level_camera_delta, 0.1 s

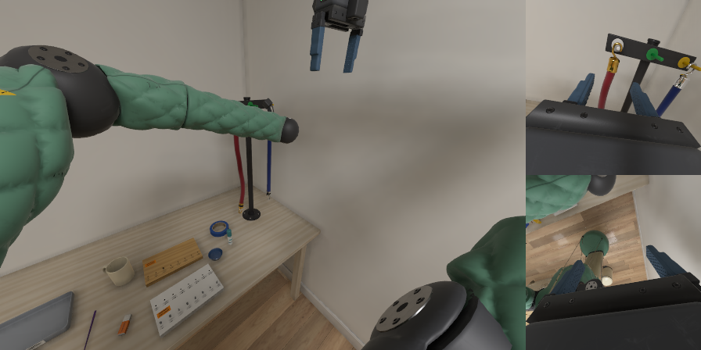R 163 -39 481, 0 100 0, 83 0 56, 110. L -54 137 764, -64 -1 77, 77 0 64, 65. Camera 789, 0 45 89, 100 0 0

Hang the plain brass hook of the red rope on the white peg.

R500500500500500500500 L508500490500500500500
